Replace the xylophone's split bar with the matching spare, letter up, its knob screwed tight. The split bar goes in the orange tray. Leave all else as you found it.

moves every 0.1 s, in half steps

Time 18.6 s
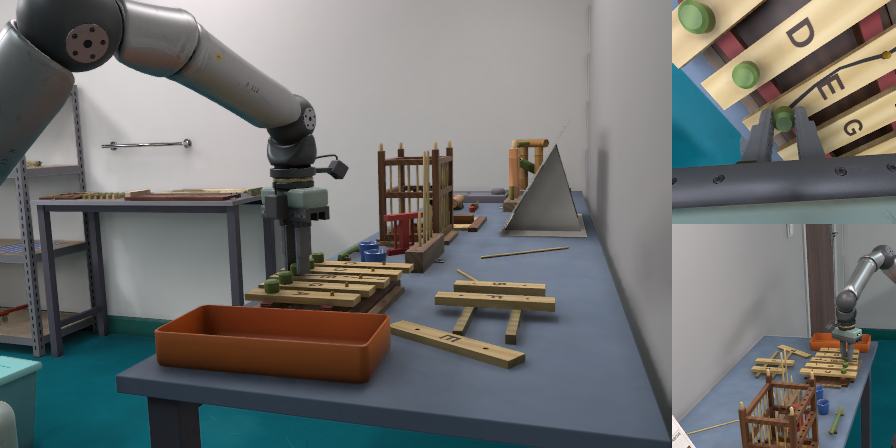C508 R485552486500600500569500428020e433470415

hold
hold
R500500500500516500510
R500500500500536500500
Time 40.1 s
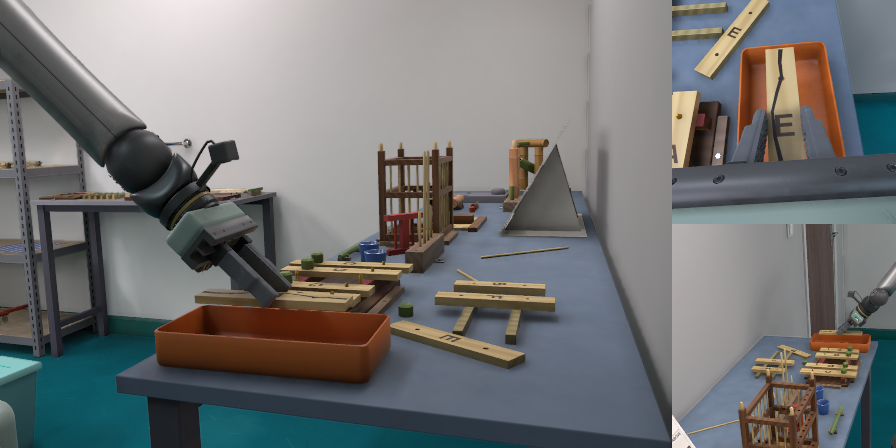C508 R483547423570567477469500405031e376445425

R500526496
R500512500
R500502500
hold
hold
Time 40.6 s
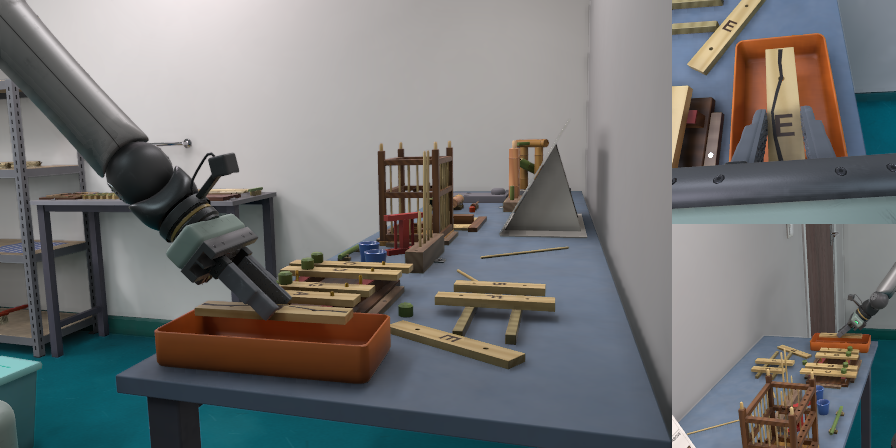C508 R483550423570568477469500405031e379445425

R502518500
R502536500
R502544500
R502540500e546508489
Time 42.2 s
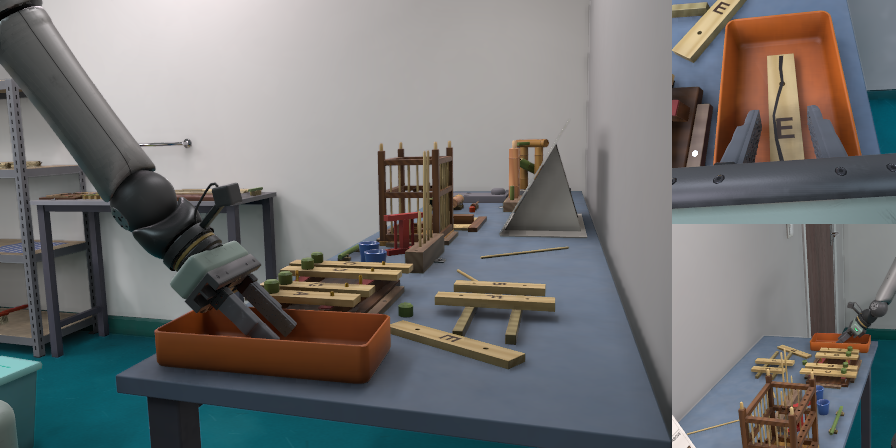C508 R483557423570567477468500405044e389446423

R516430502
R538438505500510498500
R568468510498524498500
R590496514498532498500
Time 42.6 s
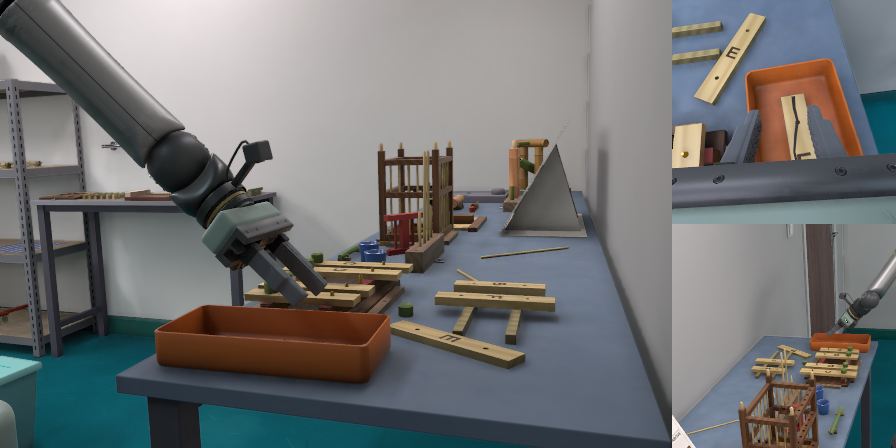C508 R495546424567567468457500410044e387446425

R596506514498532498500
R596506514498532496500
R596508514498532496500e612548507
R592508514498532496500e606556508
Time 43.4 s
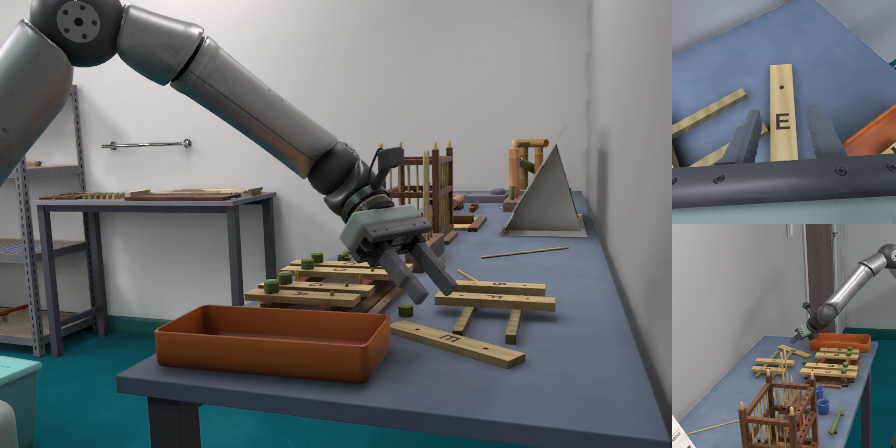C508 R530549430550563441424500435044e430466430

hold
R502498500
R500498500
hold
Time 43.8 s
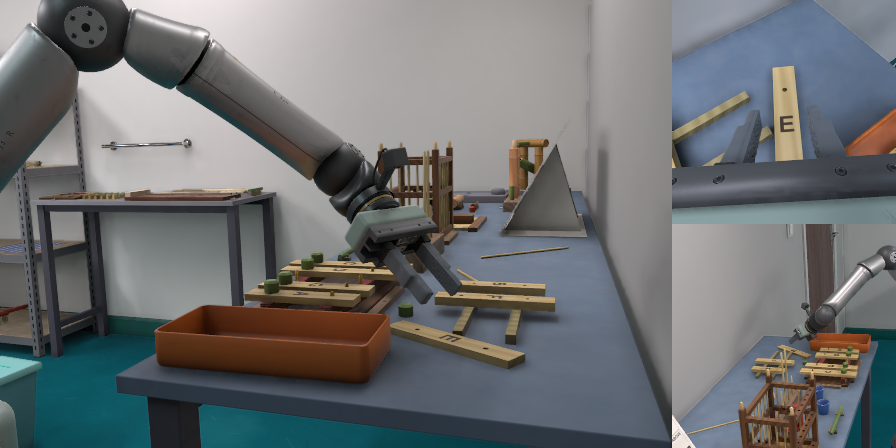C508 R531549430550563440423500436044e431468430

R504506496
R508516488504500502500
R514528480506500504500
R521534472508500506500
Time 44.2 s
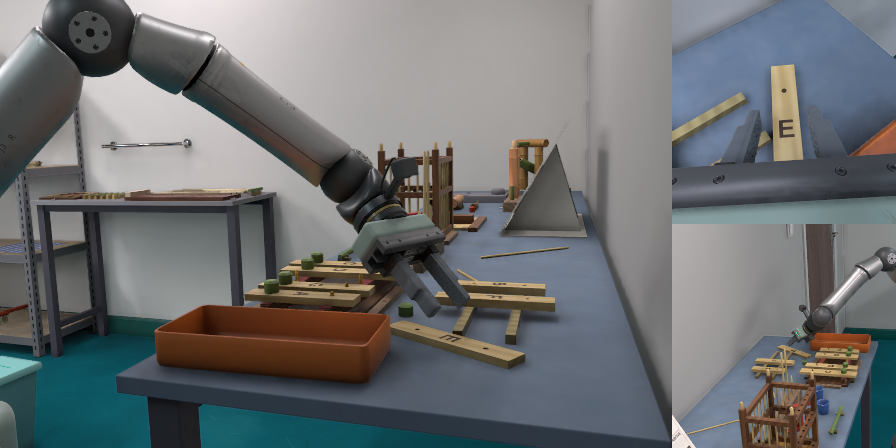C508 R533553427548566442423500436044e433469429

R521536474508500506500
R514532482
R508528490
R506524494
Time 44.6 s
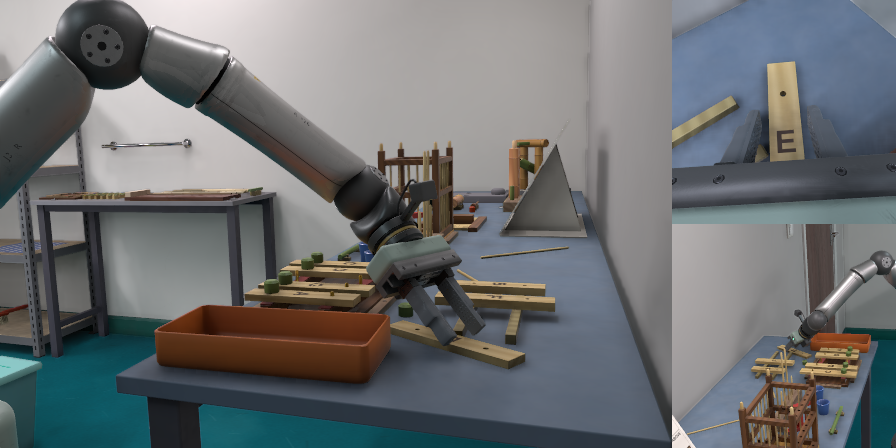C508 R537560423547568444423500436044e437473427

R502516498
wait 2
R500500500
hold
R500500500500500502460
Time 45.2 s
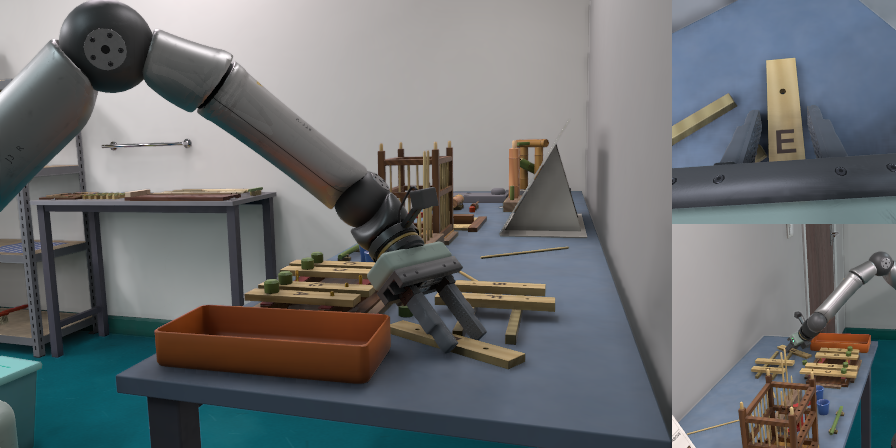C508 R537562423547568444423500436044e438474427

R500500500500500502460
R500500500500500500460
R500500500500500500490
R500490500500500500490
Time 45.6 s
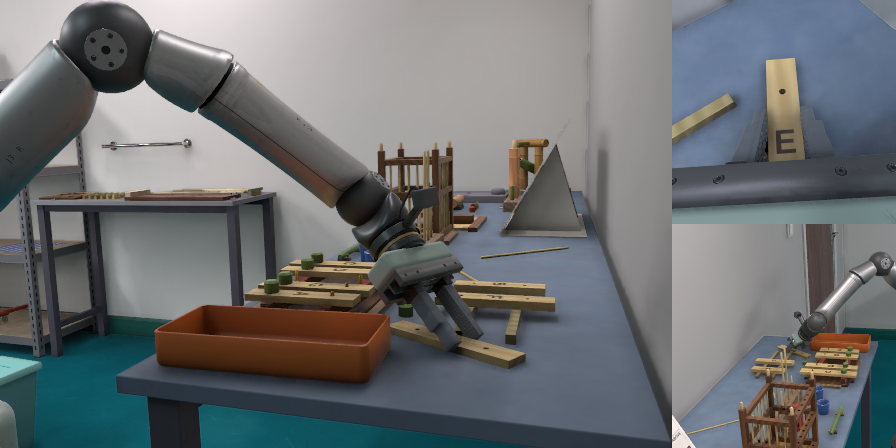C508 R537562423546569444423500436031e438474427

R500470500500500500490e490488490
R500442500
R500420500
R488420520500494500500
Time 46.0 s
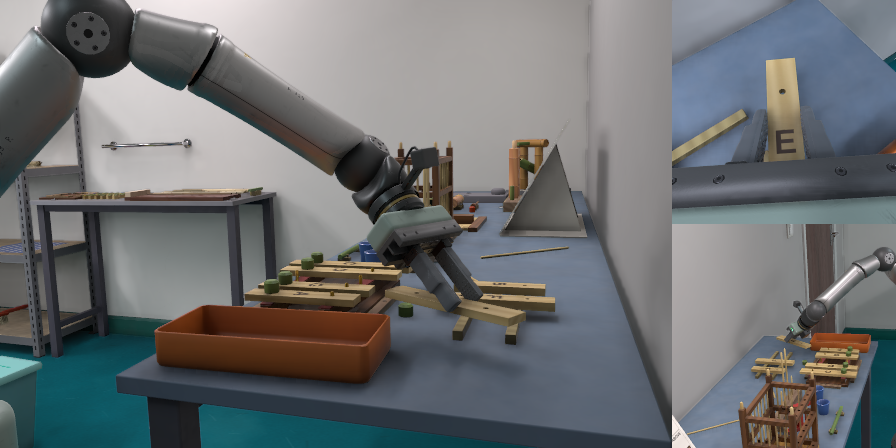C508 R536548424547569444424500436031e434470426

R469442551500486500500
R454468575500480498500
R448488587500478500500
R446498589500476500500e462476513
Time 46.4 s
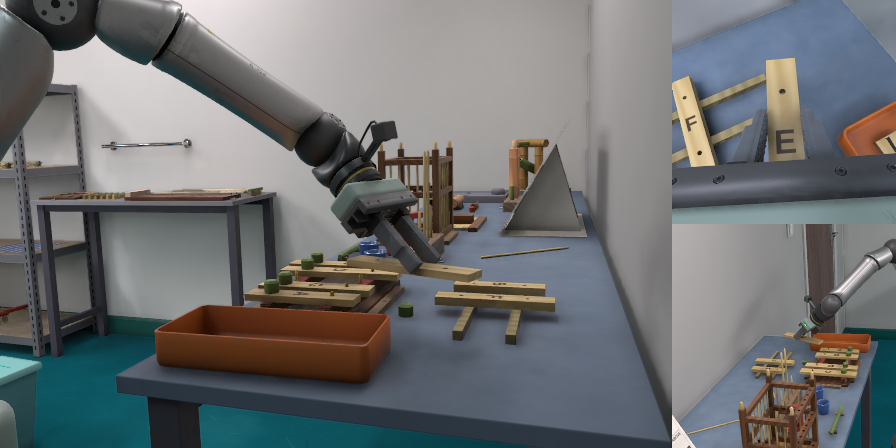C508 R526542441555568452435500424031e424462429

R446502591500476500500e466478511
R444500589500476500500
R444502591500476502500
R446502591500476500500
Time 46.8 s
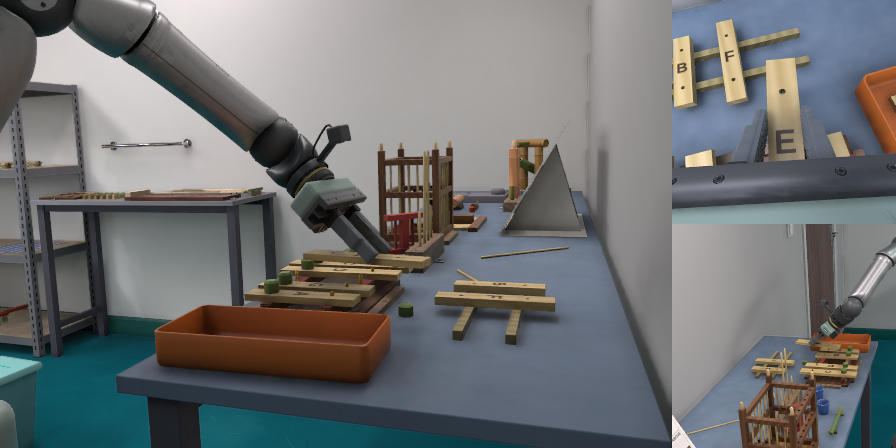C508 R513542461563568463450500413031e416457432

R446500591500476500500
R450504583500478500500
R458510567500482500500
R473520543500488502500
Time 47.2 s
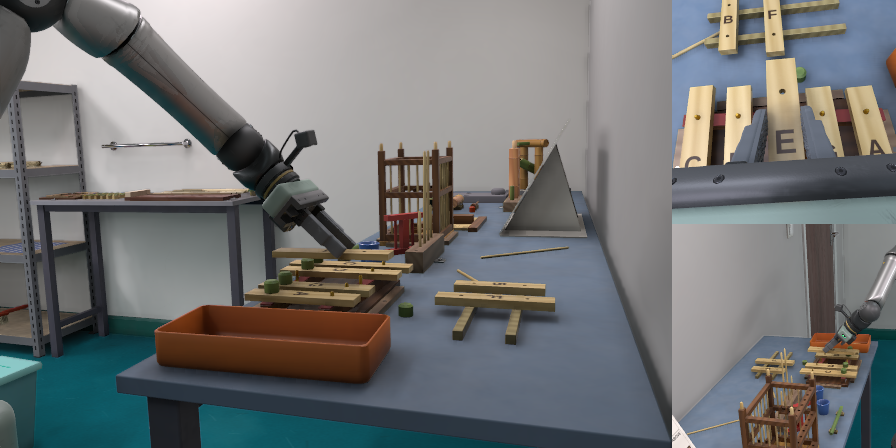C508 R503543477569568473464500407031e411455436

R488528520
R498526504e516508500
R500512500
hold
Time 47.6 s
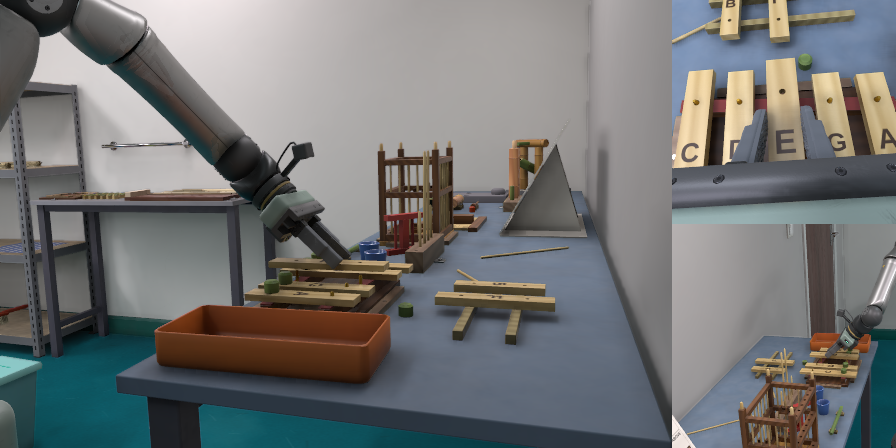C508 R502548479568568474465500406031e414456437

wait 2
R500502500
R500508500
R500512500
R500512500
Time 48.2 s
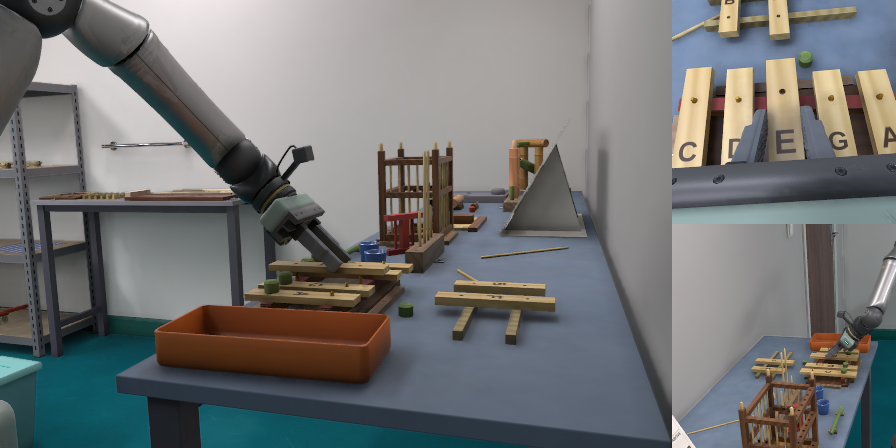C508 R502549479568568474465500406031e414457438

R500510500
R500510500
R500510500
R500510500
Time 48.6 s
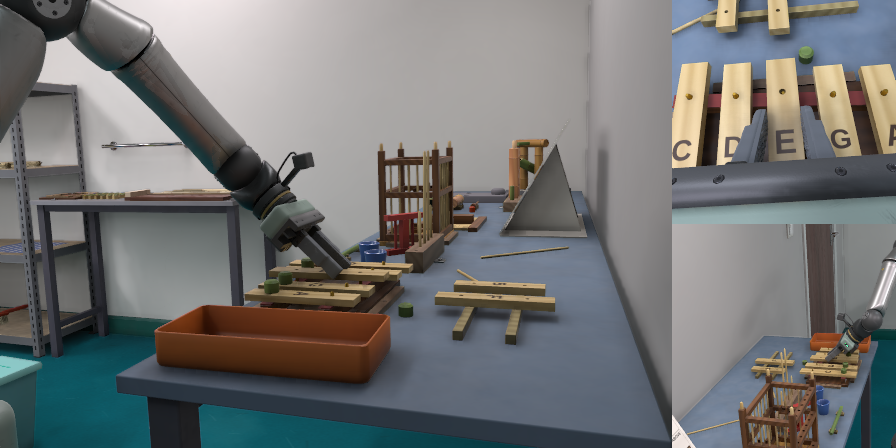C508 R502552479568568474465500406031e415458438

R500510500
R500512500
R500510500
R500506500
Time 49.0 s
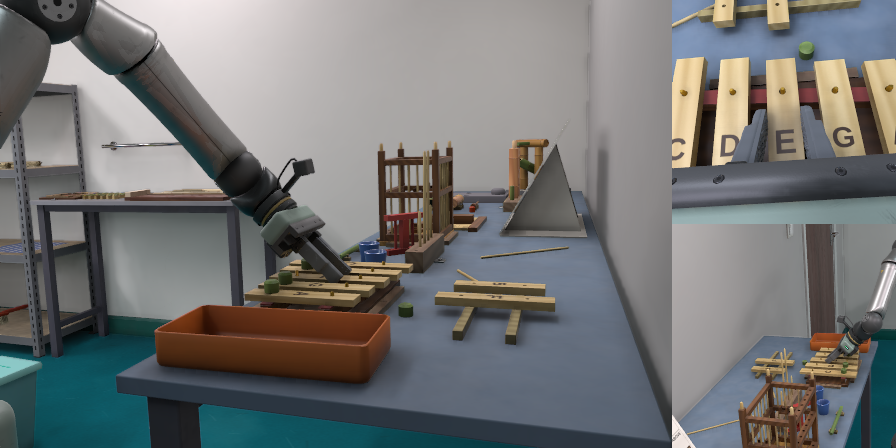C508 R502554479568568474465500406031e417458439

hold
hold
R500500500
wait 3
R500500500500500500510
hold
hold
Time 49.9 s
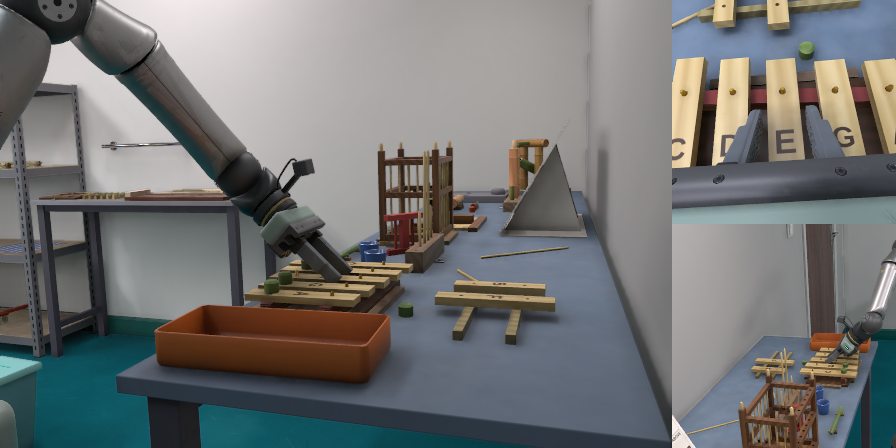C508 R502554479568568474465500406041e417458439

hold
R500498500
R500482500
R502464498502500502500
R514458486506498514500
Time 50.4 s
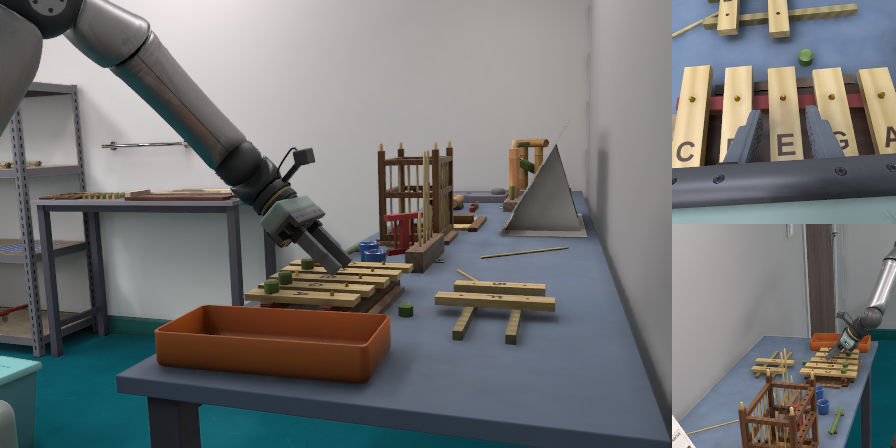C508 R503549478567570475465500406041e414457438

R531462475509498530500
R551484461517496548500
R563510451523494565500e588550428
R567520446524494569500e614578427
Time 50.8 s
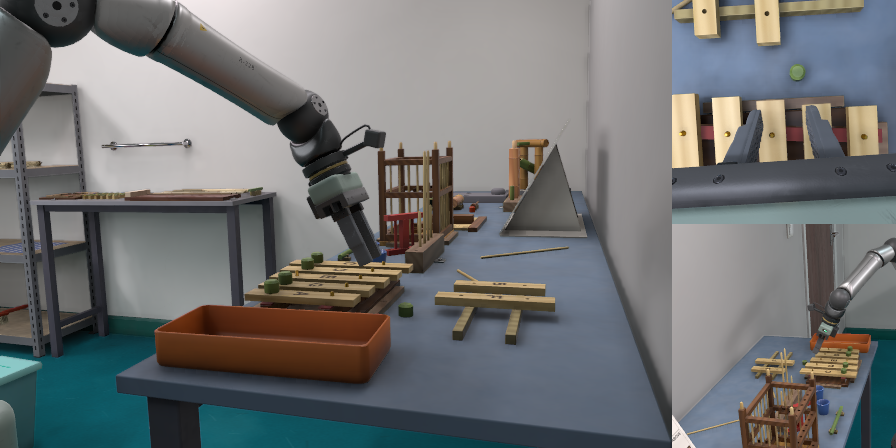C508 R515547469534593487468499405041e423461426

R561520449523492565500e613596445
R545514463519492550500
R531510473511496534500
R514504488506498516500
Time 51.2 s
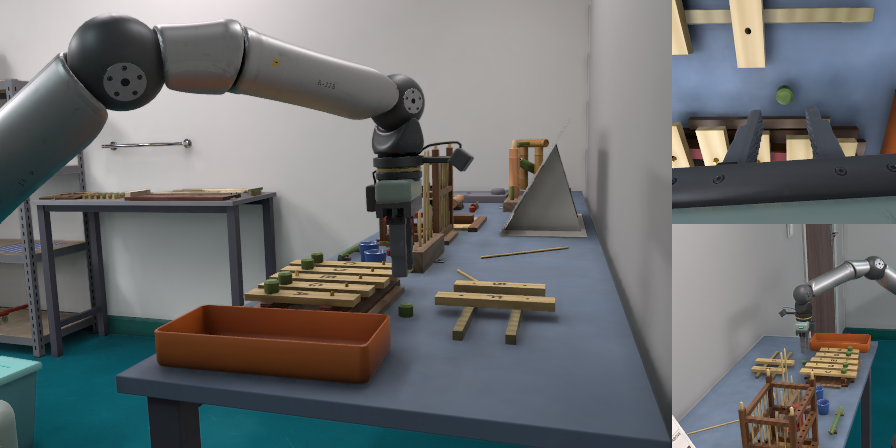C508 R523549462501600500472500404041e443480419

hold
hold
R500500500
R500502498
R500516500
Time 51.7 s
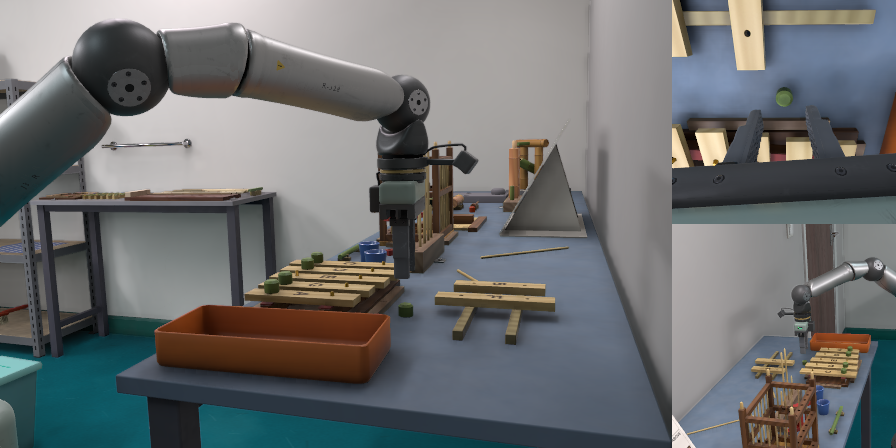C508 R524549461500600500472500404041e444481418

R500536500
R500548500
R500550498
R500544500
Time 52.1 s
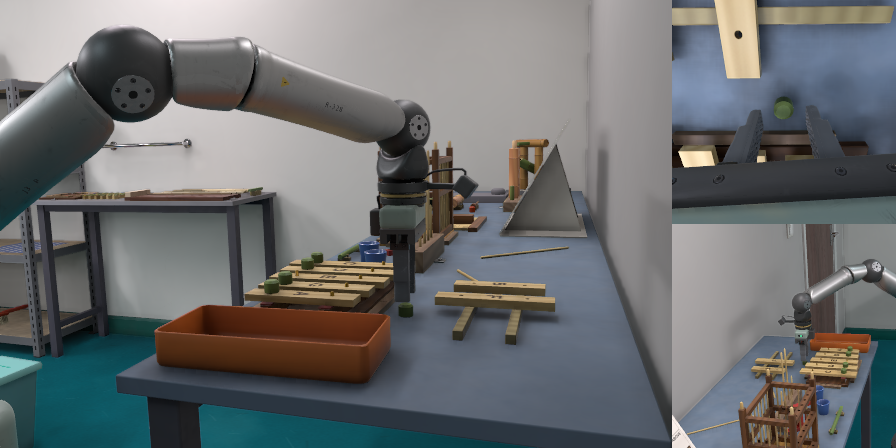C508 R524559461500600500472500404041e446483418

R502534500498500500500
R500518500
R500504500500500500500
hold
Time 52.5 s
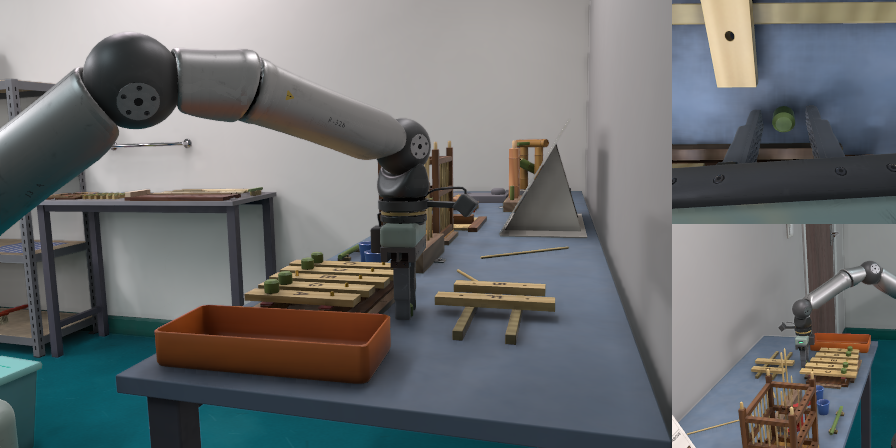C508 R524564461500600499472499404041e447485418

hold
R500500500500500500460
hold
hold
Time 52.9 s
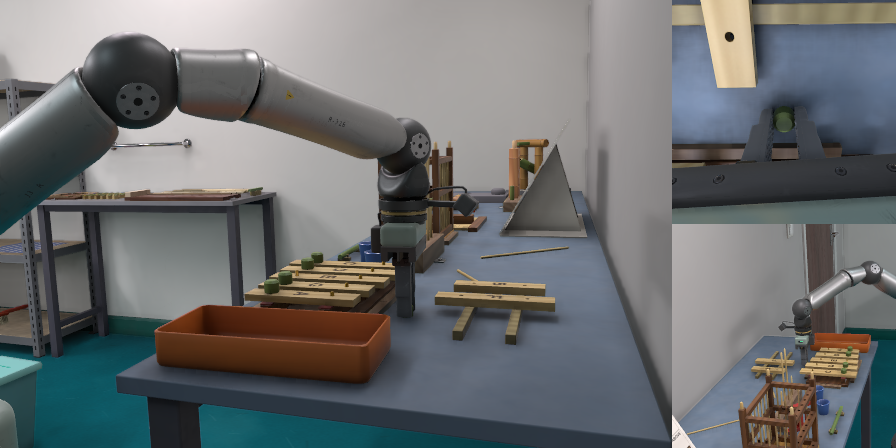C508 R524563461500600499472500404020e447485418

hold
R500498500
R500482500
R500460500
R496434504
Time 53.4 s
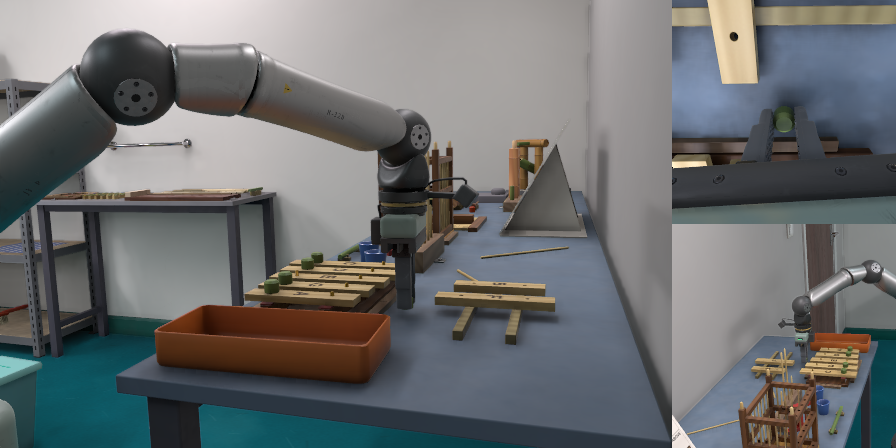C508 R524559461500600500472500404020e446483418

R488420508500498500500
R459438525500476500500
R429472544500448502500e466462489
R415492554500438502500e466464485
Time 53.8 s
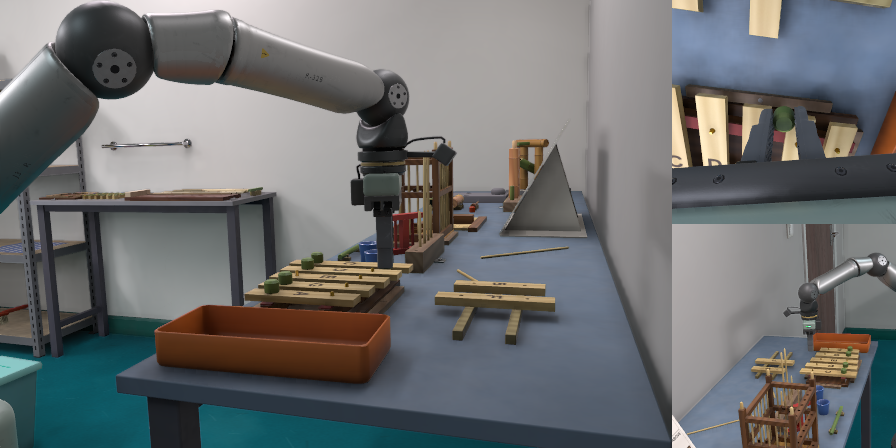C508 R515547467500600500492500400020e440475418

R413498554500438500500e466466491
R411500556500440500500
R413500554500440502500
R421502548502444502500
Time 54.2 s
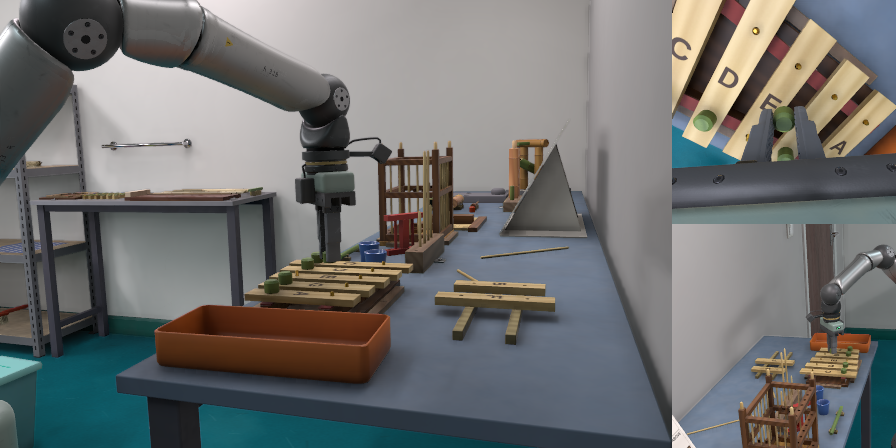C508 R495546479500600499538499408020e432468417

R433504542502452500500
R455510527500470500500
R478518515500486502500
R492514506
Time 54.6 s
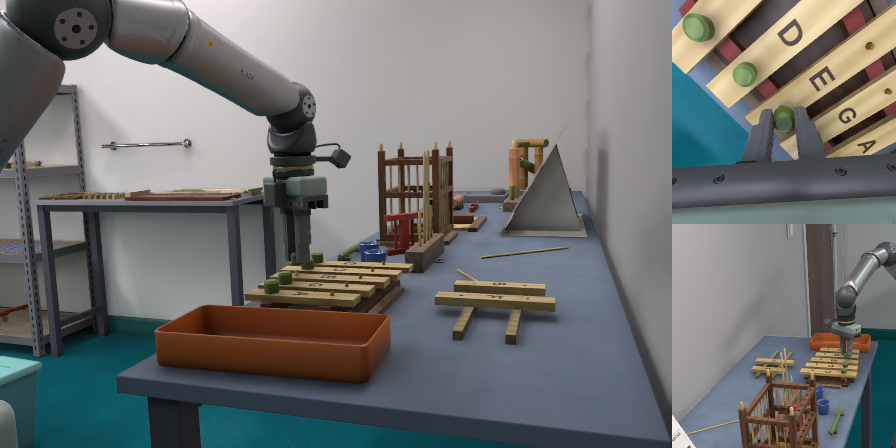C508 R485549485500600500560500420020e430466417

hold
hold
hold
R502502500
R502506498
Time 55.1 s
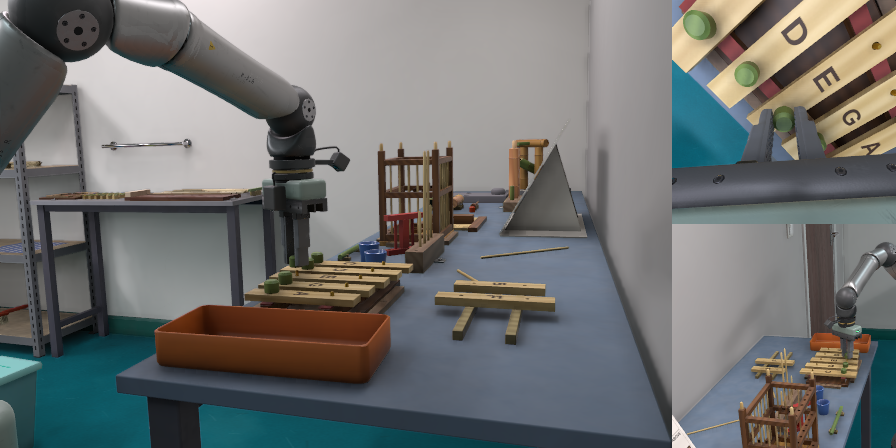C508 R484549486500600500560500420020e430467417

R500510498
R500512498
R500512500
R500510500
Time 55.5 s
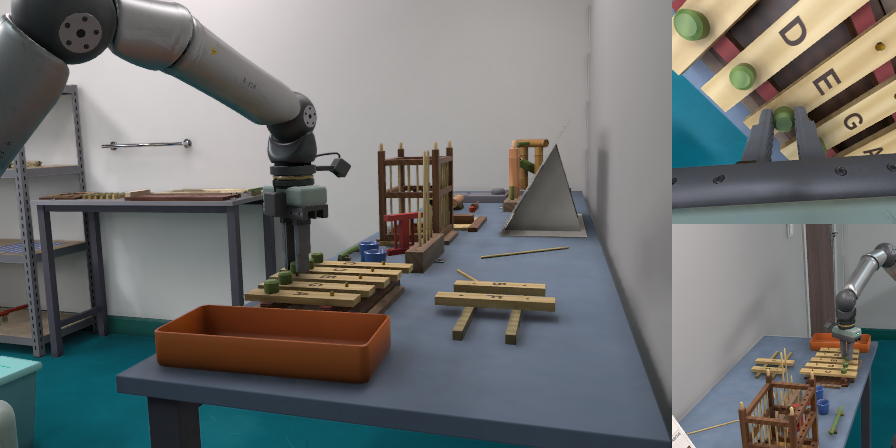C508 R484552485500600500560500420020e431467417

hold
hold
R500502500500516500500
R500502500500536500500
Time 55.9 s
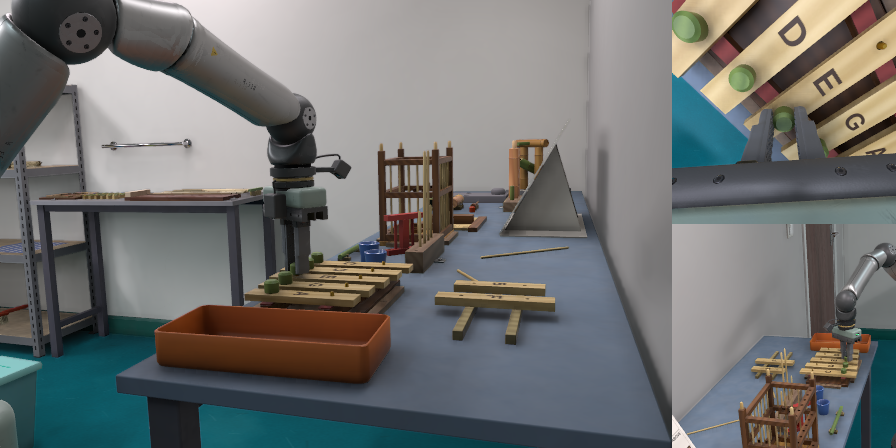C508 R484552485500600500556500417020e431467418

R500504500500564500500
R500504500500590500500
R500504500500602500500e483486522
R500504500500604500500
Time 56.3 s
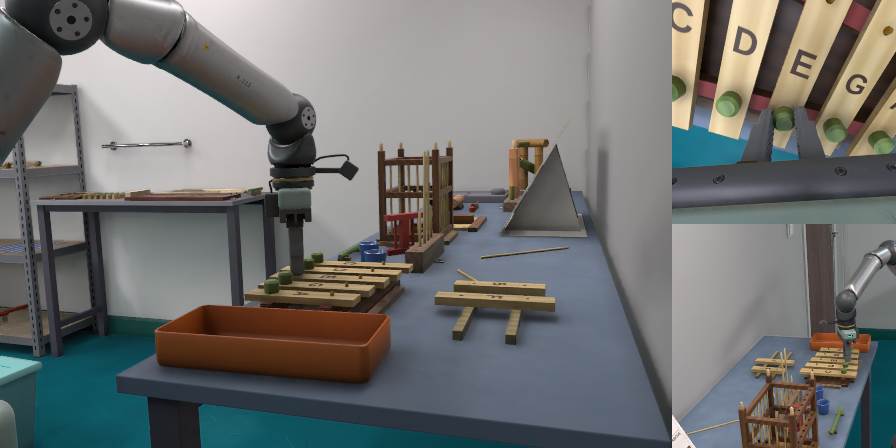C508 R485552485500600500498500400020e427464422

R500504500500604500500
R500504500500606500500
R500504500500606500500
R500504500500604500500
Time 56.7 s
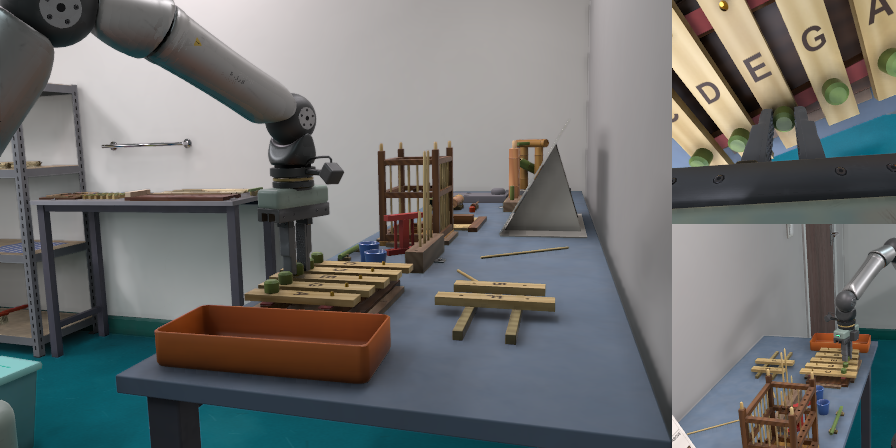C508 R484552485500600500427500432020e423461428

R500504500500604500500
R500504500500604500500e488494518
R500504500500604500500
R500504500500604500500
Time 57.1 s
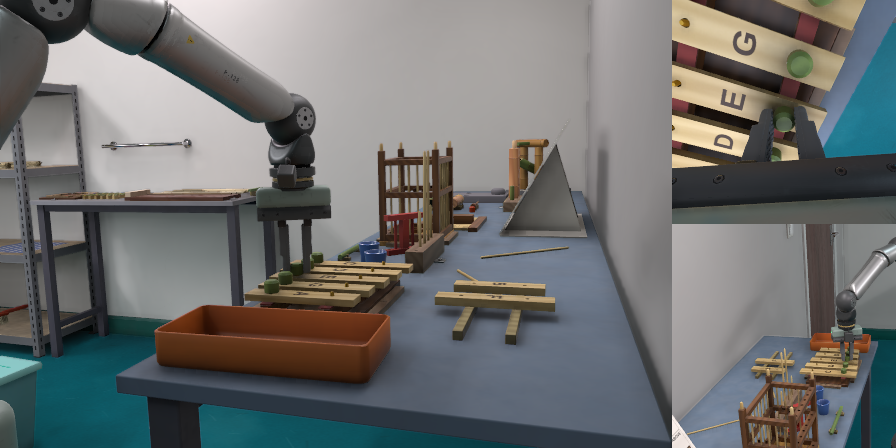C508 R484552485500600500400500505020e419459432

R500504500500604500500
R500504500500604500500
R500504500500604500500
R500504500500604502500
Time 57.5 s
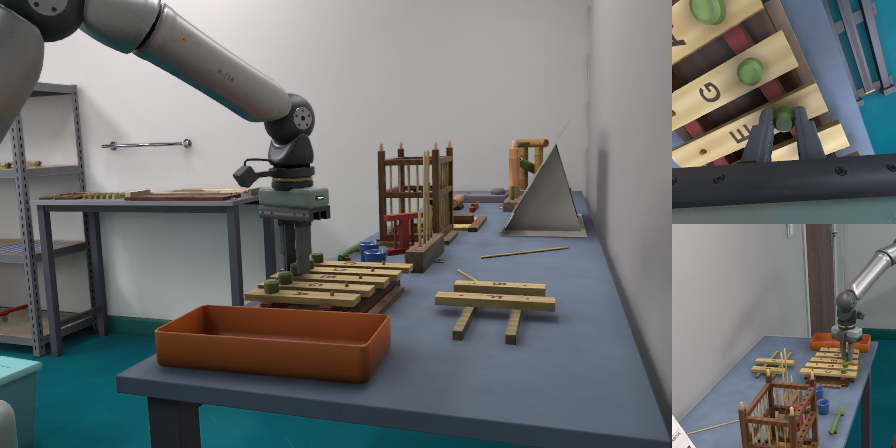C508 R484552485501600500434501575020e416458437

R500504500500604502500e496500514
R500504500500604500500
R502504500500604500500
R500504500500604500500
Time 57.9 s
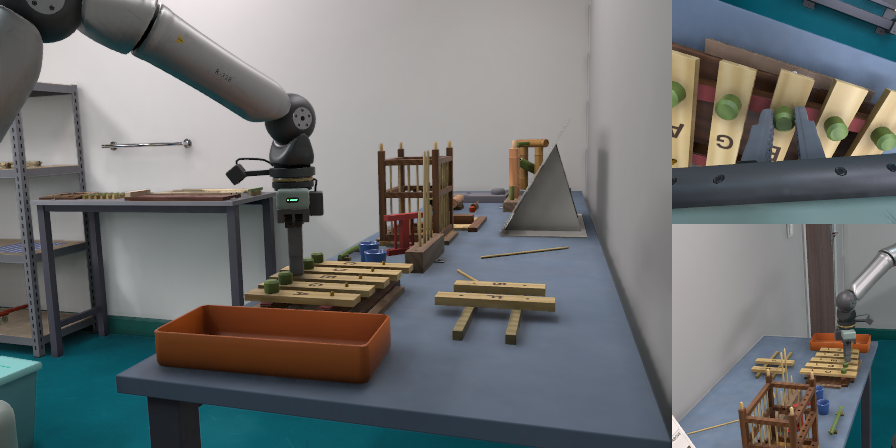C508 R484552485500600500507500600020e414458441

R502504500500604500500
R502504500500606500500
R502504500500604500500
R502504500500604500500e494500512
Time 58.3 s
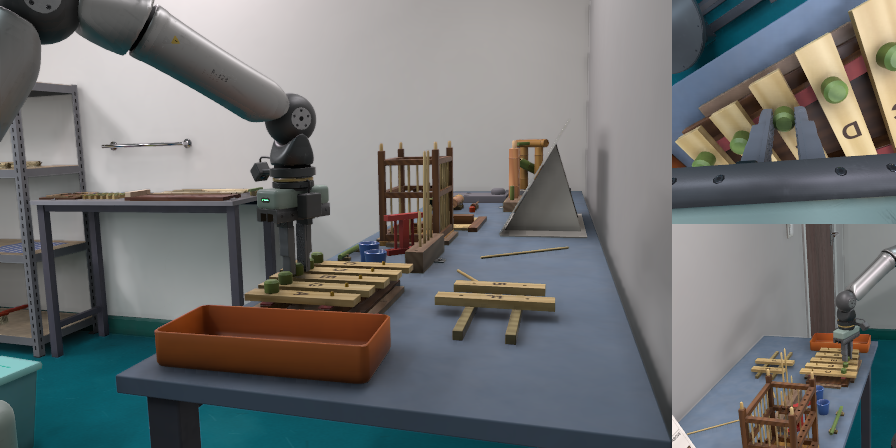C508 R484552485500600500576500564020e412457445

R502504500500604500500
R502502500500604500500
R500504500500604500500
R500504500500604500500
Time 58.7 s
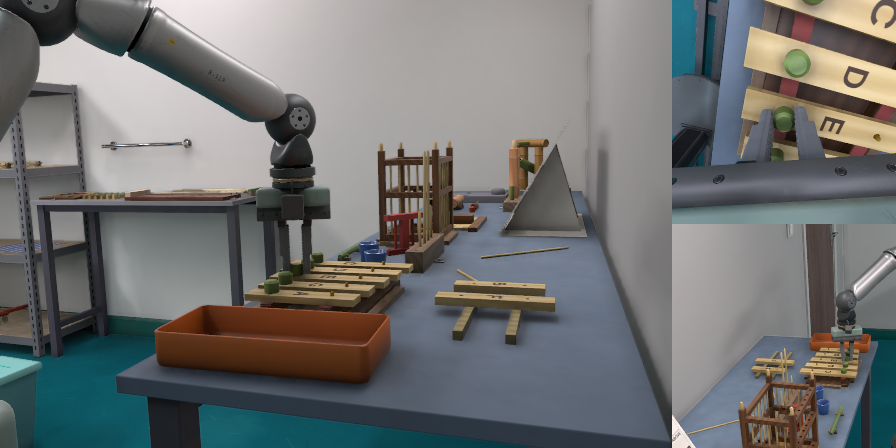C508 R484552485500600500600500490020e410457449

R500504500500604500500
R500502500500602500500
R500502500500584500500e498502510
R500504500500560500500
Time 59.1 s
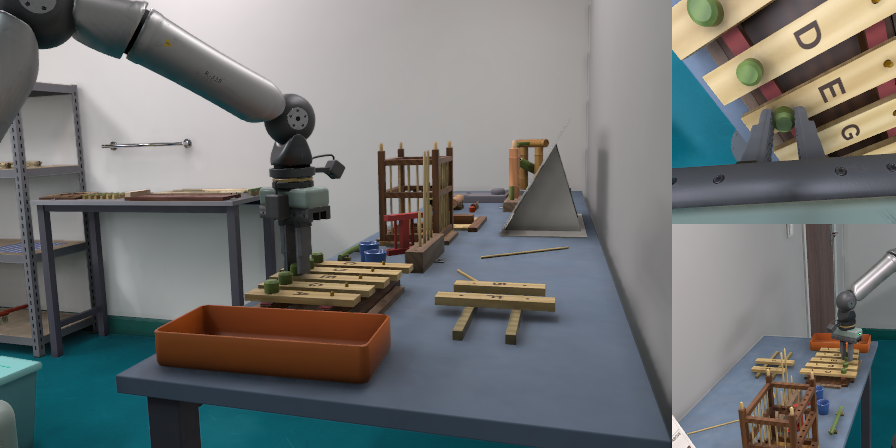C508 R484552485500600500567500426020e408457452

R500502500500532500500
hold
hold
R500502500500484500510
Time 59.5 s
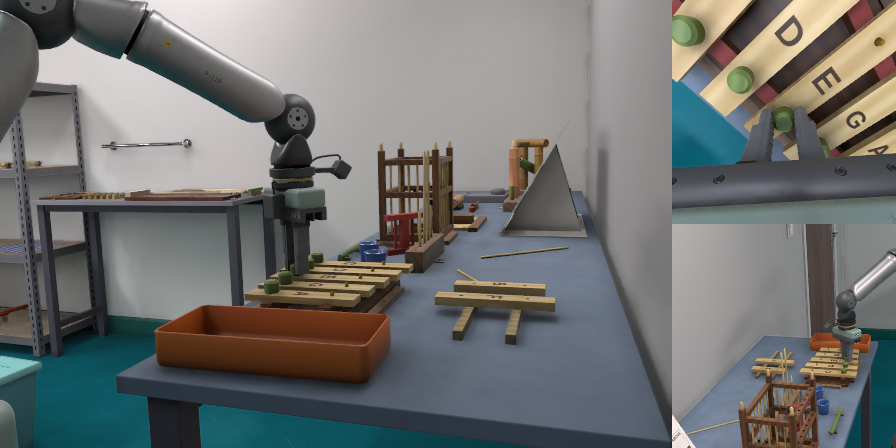C508 R484552485501600500556500417020e408458453

R500500500500462500500
R500498500500434500500
R500498500500408500500
R500500500500396500500
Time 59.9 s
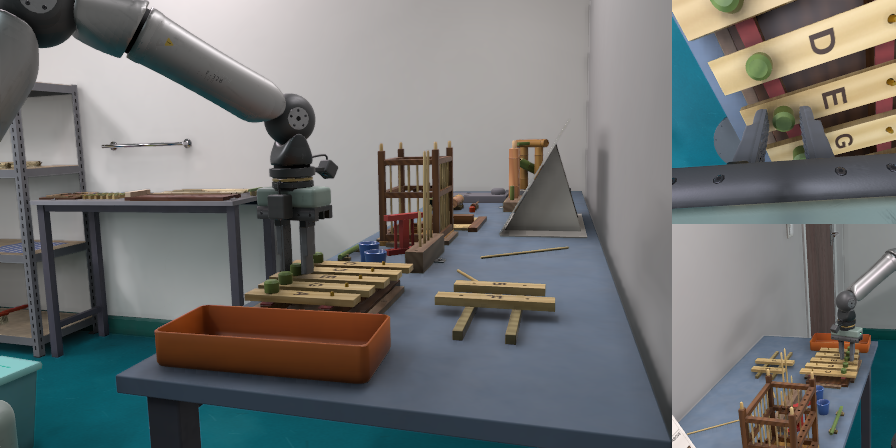C508 R484552485500600500588500453030e409457450

R500500500500394500500
R500500500500394500500
R500500500500394500500
R500500500500396500500e515500478
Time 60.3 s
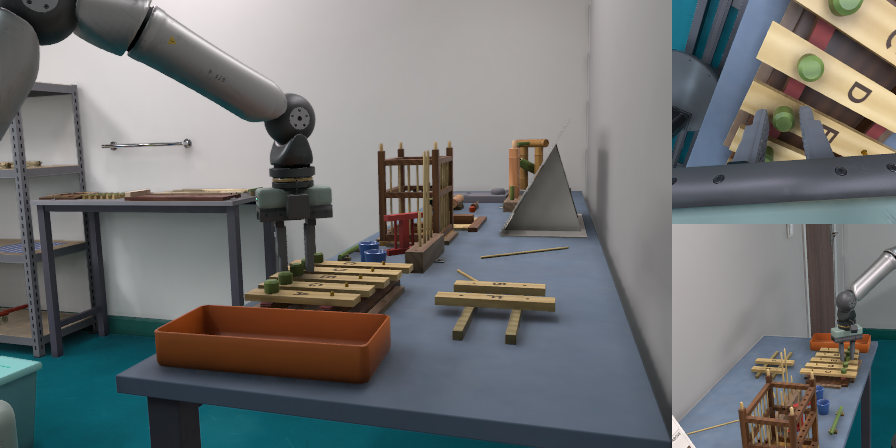C508 R484552485500600500595500532030e411457447

R500502500500394500500
R502502498500394500500
R500500500498394500500
R500500500498396500500
